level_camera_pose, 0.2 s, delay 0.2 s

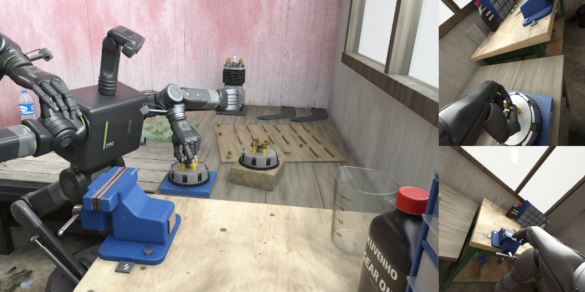R -368 238 820, 30 94 -17, 82 -35 -46, 96, tips 15 -12 123, 21 106 124, 4 106 125, -13 107 122, -28 104 102. L -107 457 1079, 0 100 0, -61 0 80, 7, tips 18 -31 107, 18 -61 108, 6 -44 64, -10 -43 56, -22 -42 51. Base. Camera 541, 1 34 94, 100 -2 0
R408560455530594483582465454096t500500500i500500500m500500500r500500500l500500500 L473614520500600500439500580007t500500500i500500500m500500500r500500500l500500500 B500500500

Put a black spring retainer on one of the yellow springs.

L474612520500600500439500580017t499507500i499492500m500501505r500501503l500501502
